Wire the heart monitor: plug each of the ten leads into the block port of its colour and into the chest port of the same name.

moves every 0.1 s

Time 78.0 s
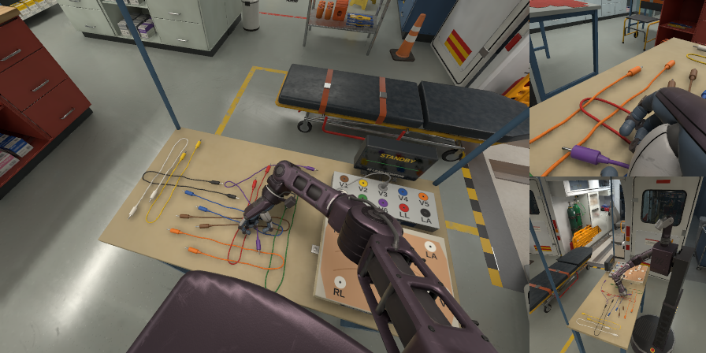C557 R495651303506580441400500490021t513516590i514562592m505537562r492534556l482533550e547590283 E531557

hold
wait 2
R500500500
R501500500
hold
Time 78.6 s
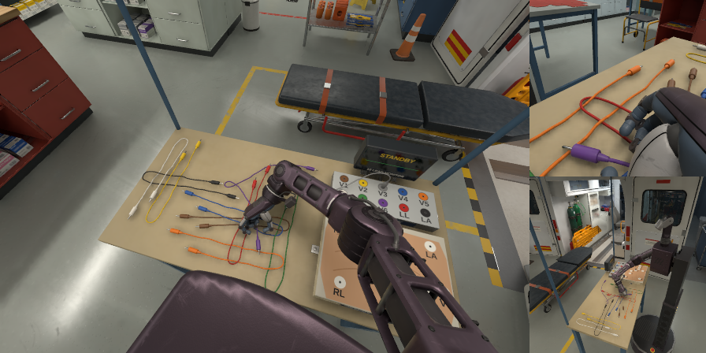C557 R496652303506581441400500490021t513516590i514562592m505537562r492534556l482533550e547590283 E531557

hold
hold
R500507489506500500500t501505500i501495500
R500512480512500501500
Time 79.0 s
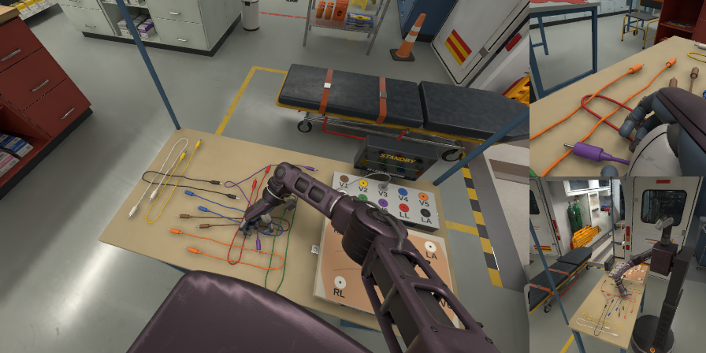C557 R496652302506582443400501490020t513517590i514561592m505537562r492534556l482533550e549590282 E531557

R500514480i501495500
R500512488505501501500i500495500
R499509496t500502500i500495500
Ri500495500
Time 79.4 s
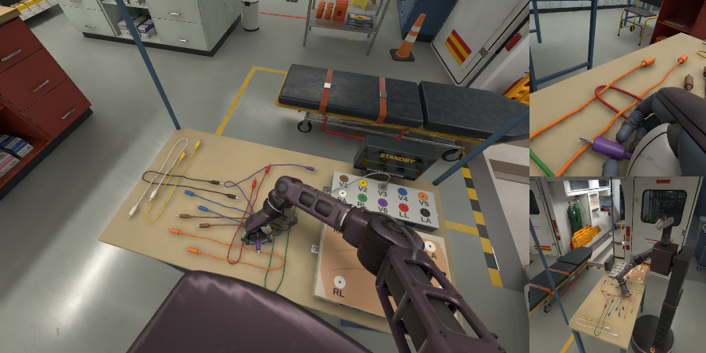C557 R496657297505587451400500491011t514522590i515554592m505537562r492534556l482533550e556593278 E531557

Rt500503500i500495500
Rt500503500i500495500
Rt500504500i500495500
Rt500504500i500495500
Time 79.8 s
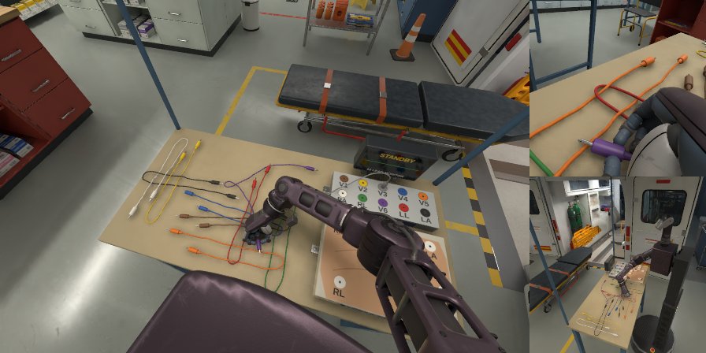C557 R496657298505587451400500491005t514525590i515548592m505537562r492534556l482533550e556594278 E531557

Rt500504500i500495500
R500495499t501502499i501497498
R500485499500500500500t501508496i502491494m500500498r500500498l500500499
R504471500506502500500t502515492i503485490m500500497l500500498
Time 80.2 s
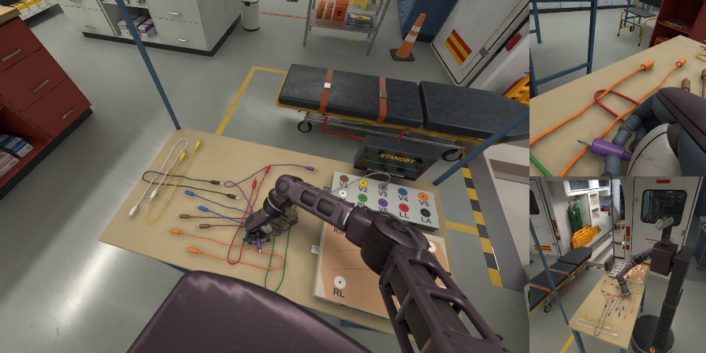C557 R496654297504587451400500491003t515526590i516546591m505537561r492534555l482533549e557593278 E531557

R510458501517506499500t502518491i503484489r500500497
R518449501527510499500m500500497l501500498
R524443501534513498500i503484489r500500498l501500498e566465482
R530442500537514498500m500500497r500500498e562466474
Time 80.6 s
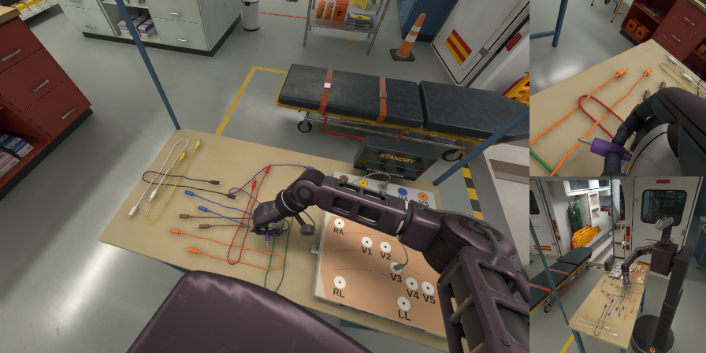C557 R503635300503599486400504506002t515527591i516546592m506537558r492534552l483533547e578582275 E531557

R540447502539515496500r500500498l500500498e558471464
R551457503538515494500e552481453
R561471506534516492500t502517490m500500498r500500498l500500498
R568483508530516490500
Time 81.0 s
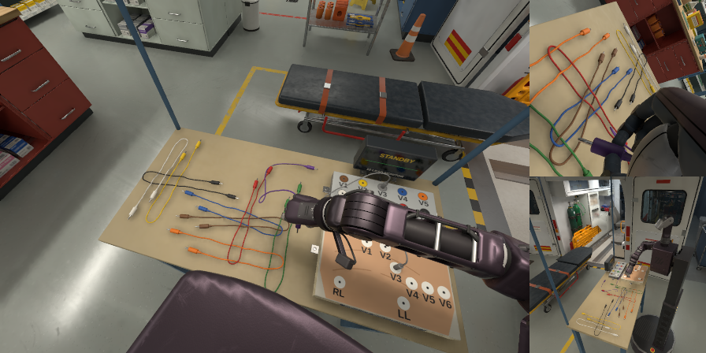C557 R525620303513593533404503529002t515527591i516546592m506537555r492533550l482533545e599574258 E531557

R572490509528516489500
R573492509527516488500m500501498r500501498l500501499
R573493504525517488500
R573494496523517489500
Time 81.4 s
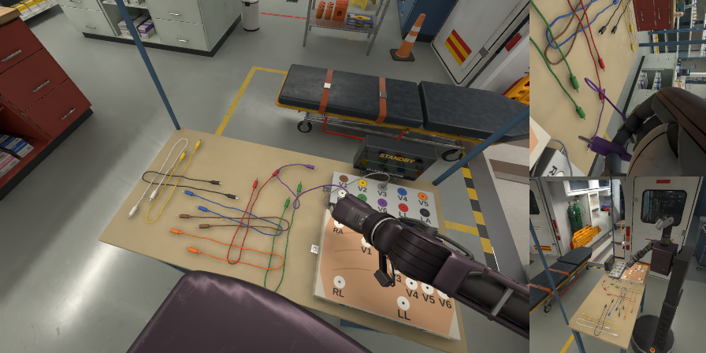C557 R554616306535574557414502550002t515527591i516546592m506538553r492534548l482534543e609574232 E531557

R570495482518518490500
R566497470514518491500
R561498459509519493500
R557498452506518494500
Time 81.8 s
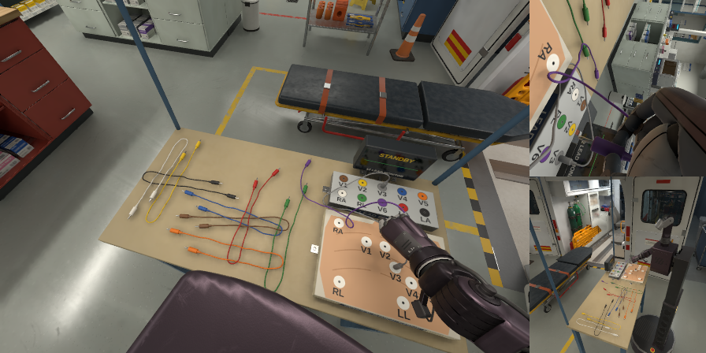C557 R580614294556559558428500570002t515527591i516546592m506538553r492534548l482534543e610569205 E531557

R555498449505518494500
R554501451504518495500r499501499l500501499
R553506454504518496500
R549514460504516497500
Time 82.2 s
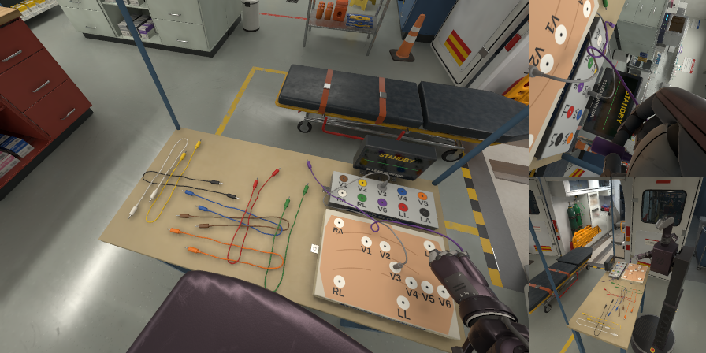C557 R602615275572553546446500584002t515527591i516546592m506538553r491535547l482535543e608555187 E531557

R542527470504514498500
R533537481503511499500
R522544490502508500500
R512542495
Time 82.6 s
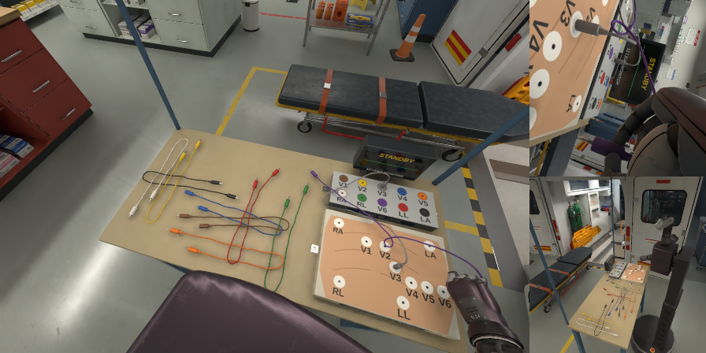C557 R614630267578550538458497591002t515527591i516546592m506538553r491535547l482535542e607557186 E531557

R504534499e501522511
R500524500500501500500
R499512501
hold
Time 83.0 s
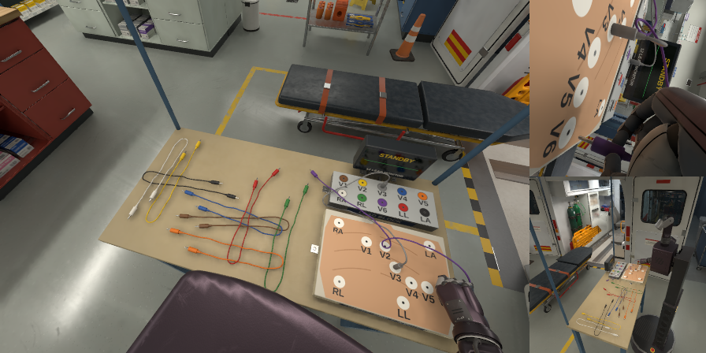C557 R615638267578550537459496591002t515527591i516546592m506538553r491535547l482535542e607564190 E531557

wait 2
R499499501
hold
R500501501500500502500
R502504501501500505500
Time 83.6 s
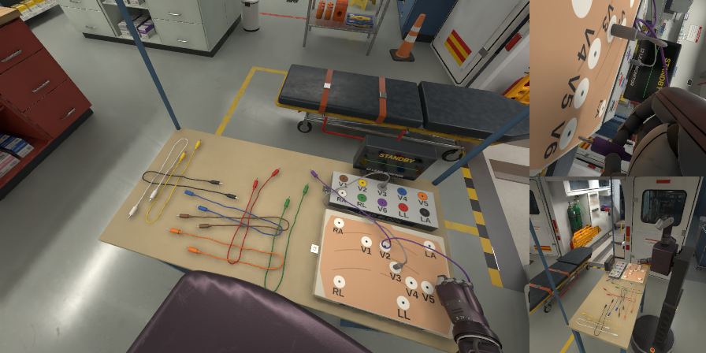C557 R615638267578551537459496591002t515527591i516546592m506538553r491535547l482535542e607564190 E531557

R502506501501500505500
R501507501
R499506501
R499504500
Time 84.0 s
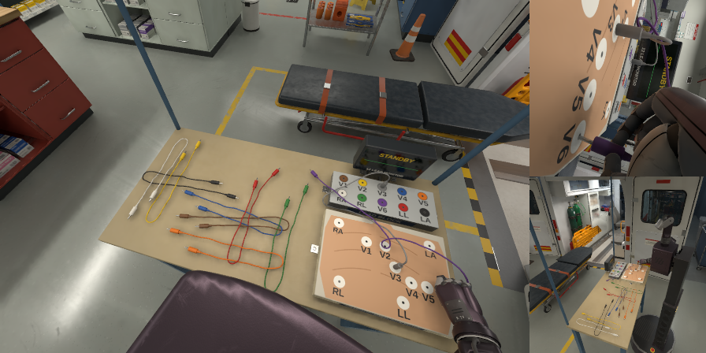C557 R616641267575554538459494591002t515527591i516546592m506538553r491535547l482535542e607565190 E531557

R497502500
R495502499
hold
R497501499
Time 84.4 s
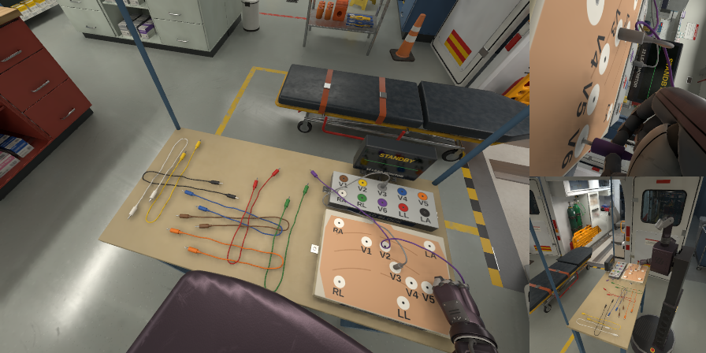C557 R615642267575554538459493591002t514527591i516547592m506538553r491535547l482535542e607566190 E531557

R498503500
R499505500t502518490i504482488r500501500
R499505500
hold
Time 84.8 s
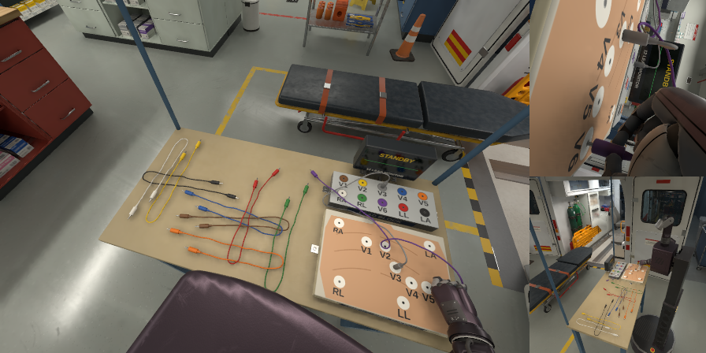C557 R615643267575554538459493591002t514527591i515547593m506538553r491536547l482535542e607567191 E531557

hold
hold
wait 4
R500502500500500500500
R500503500t504521487i505479484
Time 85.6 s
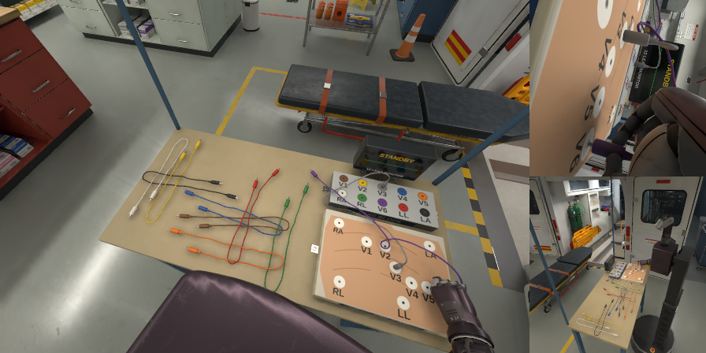C557 R615643267575554538459493591002t513528591i515547593m506538553r491536547l482535542e607567191 E531557

R500505499t504522486i505479483
R500507499500500500500
R500509499i505478483
R500509499
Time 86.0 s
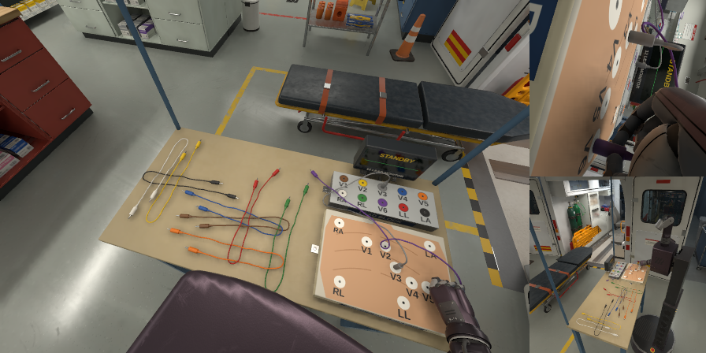C557 R615644267575553539459493591002t513528590i515547593m506538553r491536547l482535542e607568191 E531557

hold
hold
R500506499
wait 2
R500502500496500508500t503512494i503487492
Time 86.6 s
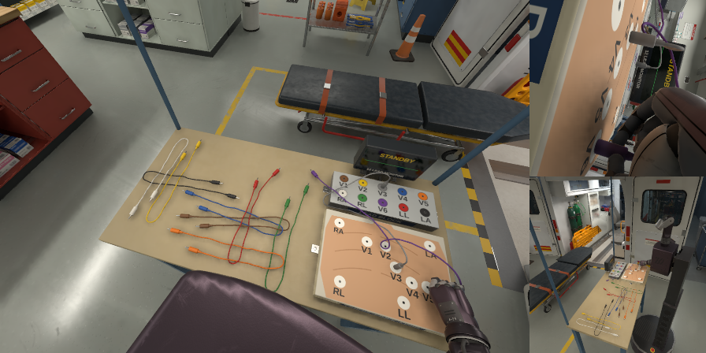C557 R615645267575554538459492591002t512528590i515547593m506538553r491536547l482535542e607568191 E531557

R501499500493500515500t501500500i500499500
R501498501491500518500t501498500i500502500
R500496500491500517500t500496500i500504500
R495487498494500512500t500490500i499511499m500499502r500500502l500500501
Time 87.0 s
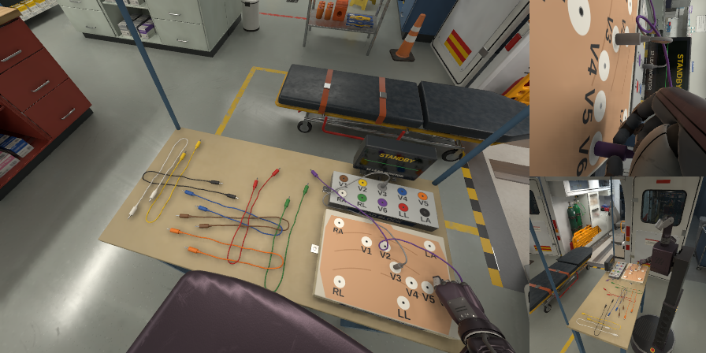C557 R614645266561573531461494592007t512525590i515551593m506538553r491536547l482535542e608563190 E531557

R489473497t500490501i498512498m500499506r500497504l500498504
R487457500498500502500t501496500i499508498m500498506r500498506l500499503
R489448506497499502500i500502499m500500506r500499504l501499505
R491449516495499504500t501502500i500499500m500500504r500500502
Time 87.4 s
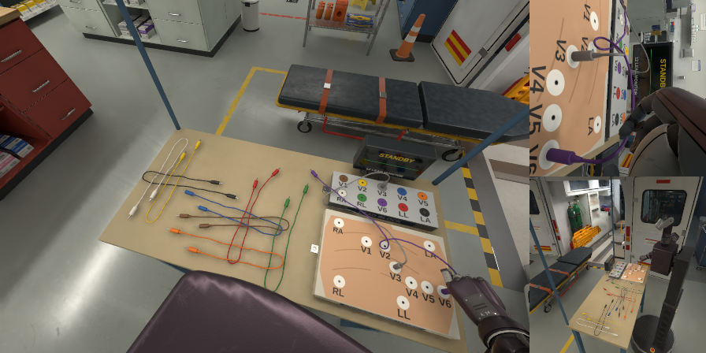C557 R610628267558577529460495592017t513519590i514560591m506536560r491534553l482533547e607552185 E531557

R493454524494499506500t501501500r500500502l501499503
R491461532493500509500i500499500
R481471543492502513500m500500501r500500502l500500501
R468481554491503518500l500500501
